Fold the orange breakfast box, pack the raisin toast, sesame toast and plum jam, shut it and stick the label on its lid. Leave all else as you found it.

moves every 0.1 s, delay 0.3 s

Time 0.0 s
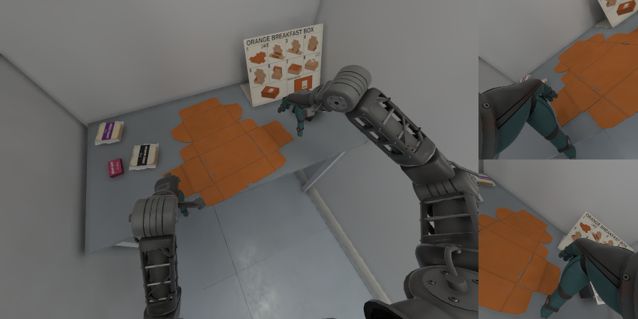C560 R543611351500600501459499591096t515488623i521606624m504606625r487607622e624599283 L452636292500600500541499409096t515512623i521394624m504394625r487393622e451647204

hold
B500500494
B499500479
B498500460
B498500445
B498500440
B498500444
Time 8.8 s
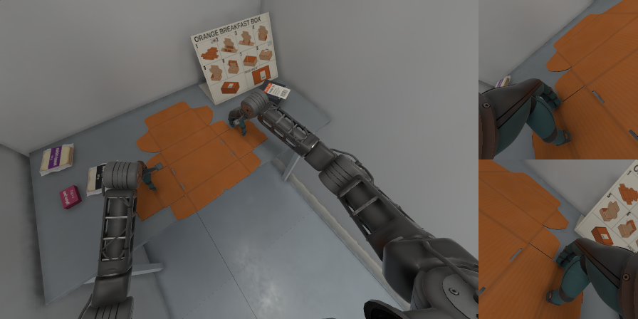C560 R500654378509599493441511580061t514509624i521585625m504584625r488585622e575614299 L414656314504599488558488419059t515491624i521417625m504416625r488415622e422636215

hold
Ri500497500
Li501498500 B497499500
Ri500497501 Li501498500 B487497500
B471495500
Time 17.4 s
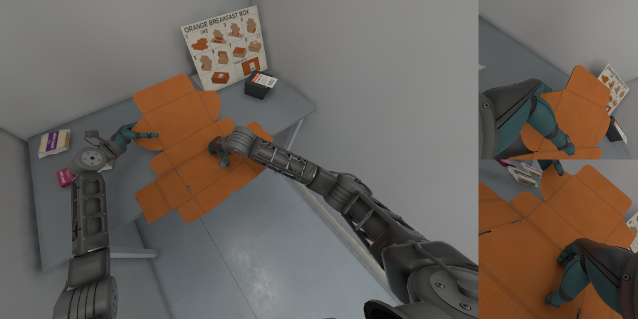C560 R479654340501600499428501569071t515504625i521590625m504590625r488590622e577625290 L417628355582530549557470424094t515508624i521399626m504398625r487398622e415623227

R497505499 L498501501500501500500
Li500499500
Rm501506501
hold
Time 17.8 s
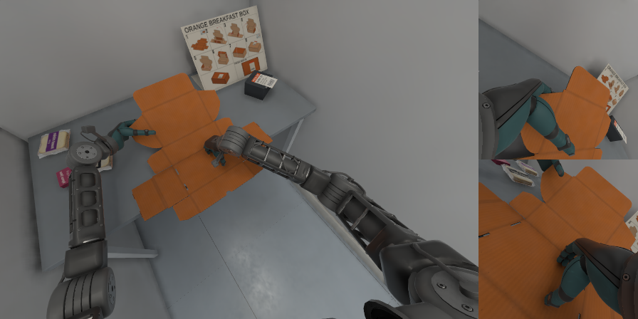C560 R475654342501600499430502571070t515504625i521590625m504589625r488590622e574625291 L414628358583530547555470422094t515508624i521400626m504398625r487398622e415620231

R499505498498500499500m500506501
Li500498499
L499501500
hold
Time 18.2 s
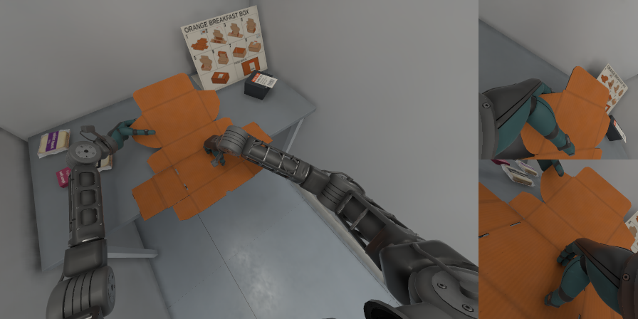C560 R475654342501600499430502571071t515504625i521590625m505590625r488590622e574625291 L414628358583530546554470422094t515508624i521400626m504398625r487398622e415620231

Rm500505501 L499501499i500496498
Li500495498
Li500495497
Li500495497
R500504498t500495500i500505500m500510500r500505500 Li500494497
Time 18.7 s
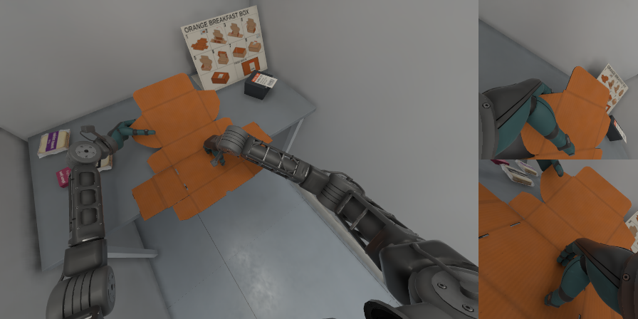C560 R475654342501600499430502571071t515504625i521590625m504590625r488590622e574625291 L414628358583530546554470422093t515508624i521401626m504398625r487398622e415620231

R501496499m500511500 Li500497499
R504487502499499499500m500511500
R516486515500496500500i500501500m500505500e513489509
R531491527500494500500m500496500 Li501498499
R543498536500492500500m500494500
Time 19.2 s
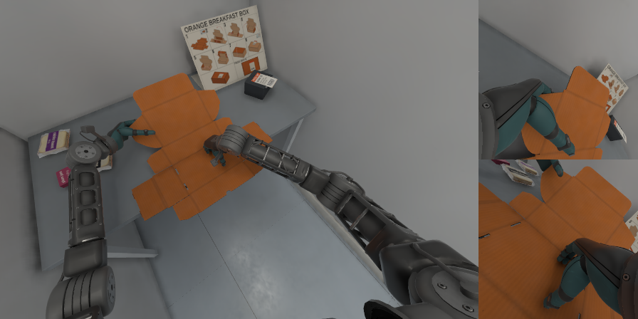C560 R475652342502600498430503571083t515499625i521594625m504600626r488594622e574624292 L414628358583530546554470422093t515508624i520400626m504398625r487398622e415620231

R544499536500492501500
R543501536500492501500 L500500500i500496499
R542500536500492500500 Li500495498
R543500536501492500500 Li500496499
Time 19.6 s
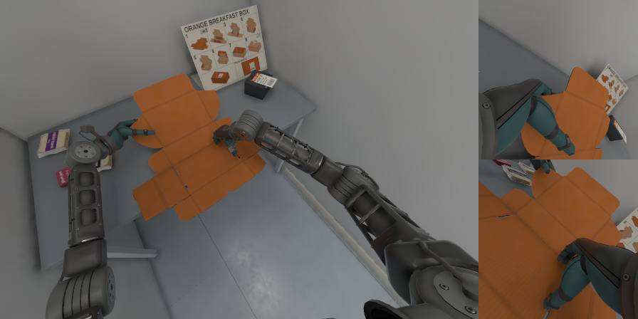C560 R490650354502600498423502564081t515499625i521595625m504595625r488595622e584619294 L414628358583530546554470422092t515508624i521402627m504398625r487398622e415620231

R543500536501492501500
R540504533500493501500
R535507530500493500500
R522513519
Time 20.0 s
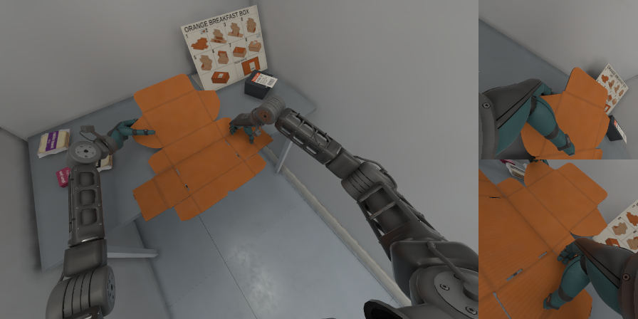C560 R507650368501600499416501555081t515499625i521595625m504595625r488595622e592614295 L414628358583530546555470422094t515508624i521399626m504398625r487398622e415620231

R510516508 Li500501500
R501516500
R499511499
hold
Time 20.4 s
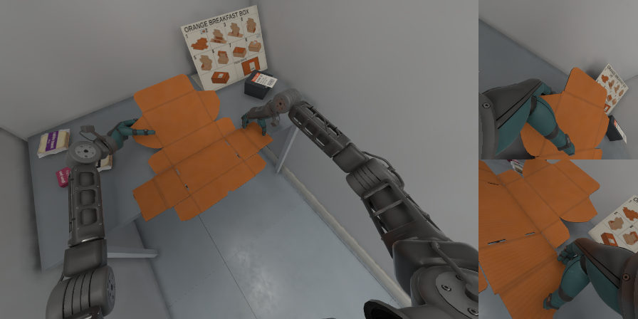C560 R517654377501600499413501549081t515499625i521595625m504595625r488595622e593613296 L414628358583530546555470422094t515508624i521398625m504398625r487398622e415620231

hold
Rt500501500
Rm499503502
hold
R502510497499500499500m498504502
R502510497500500501500t500502500
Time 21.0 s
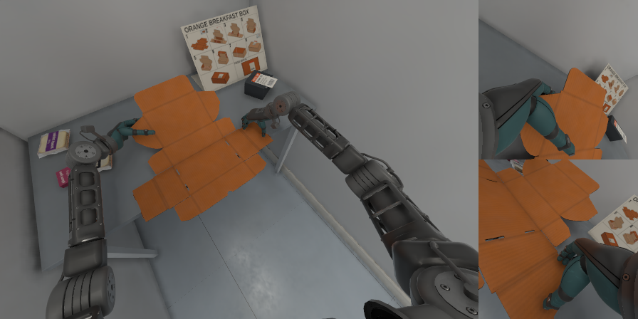C560 R516655377499600501413499549080t515498625i521594625m505592624r488595622e593613295 L414628358583530546554470422094t515508624i521399625m504398625r487398622e415620231

R502510496500500501500t500502499m498505501
hold
Rt500503500m499503500
hold
hold
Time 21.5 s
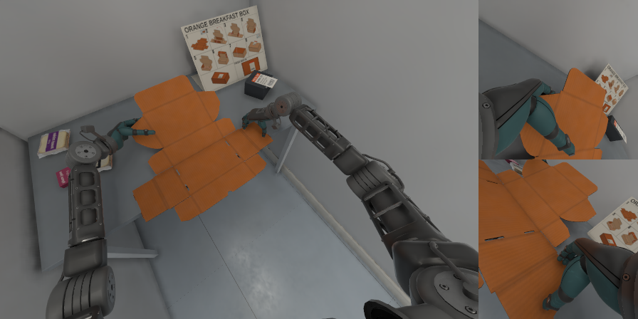C560 R517655377498600502413497549081t515498624i521594625m503595626r488595622e594614294 L414628358583530546554470422094t515508624i521399625m504398625r487398622e415620231

R500511497499500499500t500503501 L512493486501500505500
R500512497m500502500 L525486472502501511500
R501512496499500498500 L533483463502501514500
Rt500505501m500503501 L534484464502502514500e492517468
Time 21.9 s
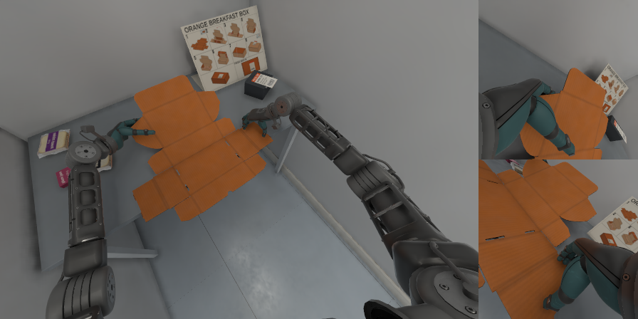C560 R517655377498600501413498549081t515498624i521594625m504595625r488595622e593614295 L415627357583532547555472422095t515508624i521398625m504398625r487398622e415621229

R501512496 L535487464504504515500e492513470
Rt501506501 L534490462506508518500
L532495461508511521500
Rt501507501 L528498462509514524500
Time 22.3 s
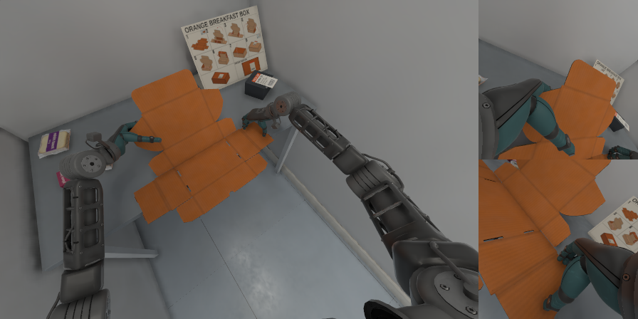C560 R517655377499600502413498549082t514497624i521594625m504594625r488595622e593614295 L426619343575546547558487420095t515508624i521397625m504398625r487398622e411629216

Rt501507501 L525500462509516524500i499503501
Rt501507501 L522501462508518524500
Rt501507501 L519503461505521523500i500502501
L516505463501522520500
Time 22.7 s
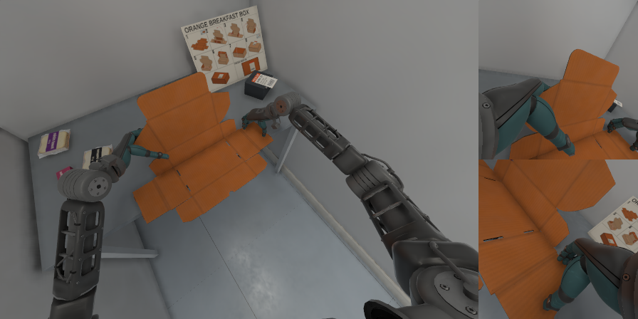C560 R517655377499600502413498549081t515498624i521594625m504595625r488595622e593614295 L436618328565563543544514411095t515508624i521398625m504398625r487398622e406631203

L510504475499515512500
hold
Rt501507501
L500500499500500500500i501501500
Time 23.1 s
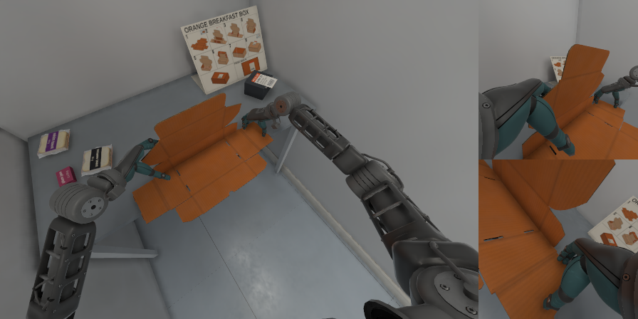C560 R517655377499600502413498549081t515498624i521594625m504595625r488595622e593614295 L442620314556577530515526405094t515508624i520399626m504398625r487398622e399626196

Rt501508501m499501501
Li501500500
Li501497499
Li501496499
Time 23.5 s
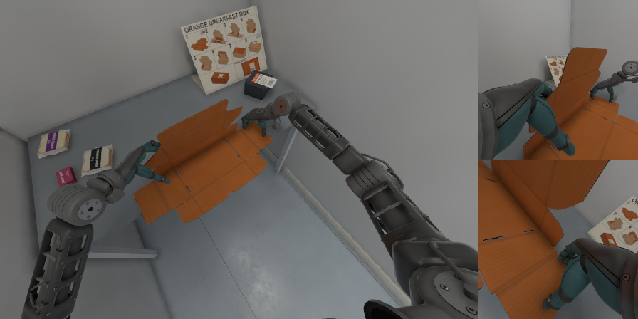C560 R517655377499600502413498549081t515498624i521594625m504595625r488595622e593614295 L442620314556578529514526404093t515508624i521402626m504398625r487398622e398626196

Li501496499e512511504
Rm498500502 Le524520507
Li500498499e532524509
Rt502509501 Le533522509
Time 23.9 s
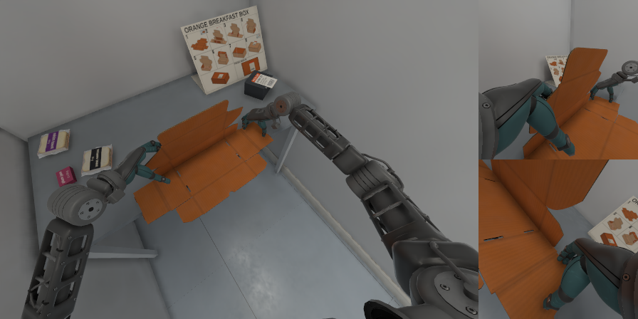C560 R517655377499600502413498549081t515498624i521594625m504595625r488595622e593614295 L442619314556578529514526404094t515508624i521399626m504398625r487398622e400627196

Rm498500501 Le534520511
R501513496498501499500t502509500 Le535518512
Le535515512
Li500497498
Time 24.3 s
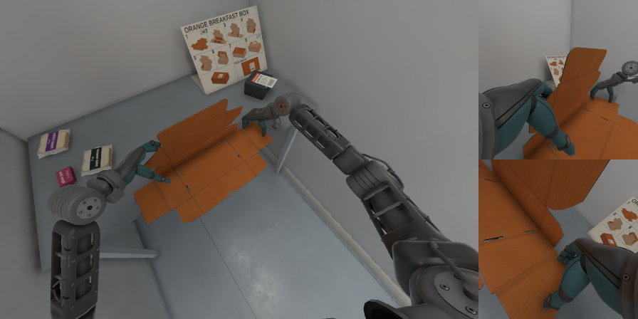C560 R517655377499600502413498549080t515499624i521594625m504595626r488595622e593614295 L442619314556577529514526405094t515508624i521399626m504398625r487398622e413637199

Li500497498e510503504
Rt502507501 Li500495497
Li500494497
Rt502506501 Li500493496
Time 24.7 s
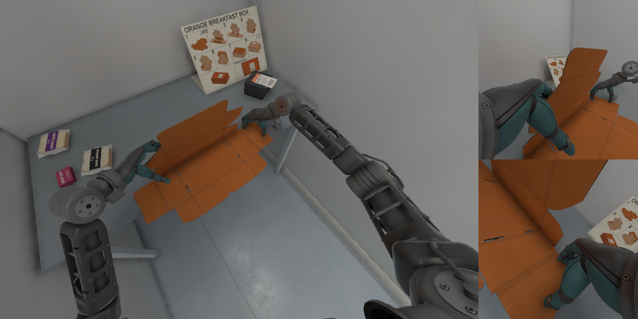C560 R517655377498600501413498549079t515501624i521594625m504595626r488595622e593614295 L442620314556578529514526404094t515508624i521400626m504398625r487398622e422641202

Rt502505501 Li501493496
Rt502504501m499500500 L505502492500503503500i501495497
Rt502503501 L513506477499508508500i501498499
R501513495 L520511466497512512500i500501501
